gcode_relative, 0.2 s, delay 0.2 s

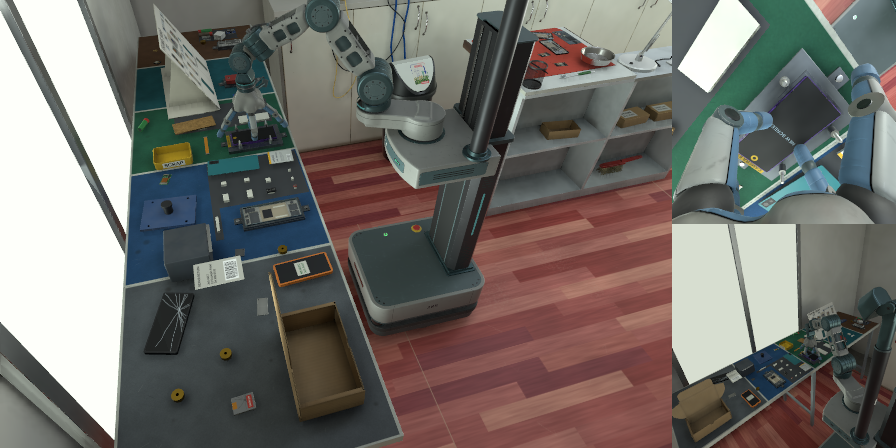R 603 -181 39, 0 0 -100, -3 100 0, 47, tips 0 -34 157, 111 0 148, 0 33 157, -112 0 148. Base. Camera 656 1179 933, -17 -68 -71, -97 25 0

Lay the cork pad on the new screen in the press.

G91 G1 X0.0 Y0.0 Z0.5 A0.0 B0.0 C0.0 S64.6
M100 (index) 1.9 0.0 -1.6
M100 (ring) -1.4 0.0 -1.9
